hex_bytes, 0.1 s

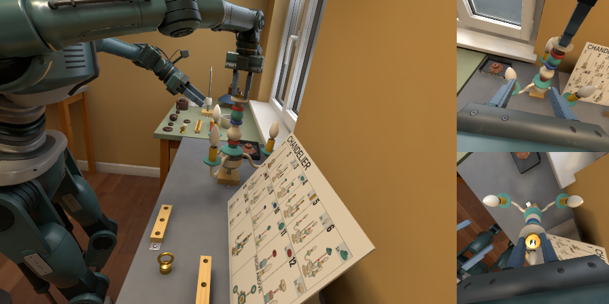R 58 159 793, -1 100 -1, 96 0 -27, 29. L -70 207 846, 83 56 2, 2 1 -100, 69. Base. Camera 483, 5 42 91, 99 -12 0

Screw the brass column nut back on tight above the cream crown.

8008017F38017FD7CC9A1800800800800800800601800800800
